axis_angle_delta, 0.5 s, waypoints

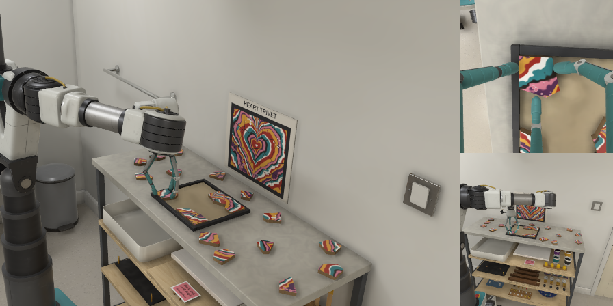R 379 -298 28, 1 0 -100, 81 -58 1, 56, tips 0 -35 200, 29 17 199, -30 17 200. Base. Camera -549 -1445 792, 68 63 -38, 70 -72 6

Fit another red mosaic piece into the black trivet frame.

position: 0.1 0.2 1.3; rotation: -0.02 -0.02 1.00 6.1; gripper: 5.6; thumb: 0.0 0.1 0.0; index: 0.1 0.0 0.0; middle: -0.1 0.0 0.0
base: 0.0 0.0 0.0
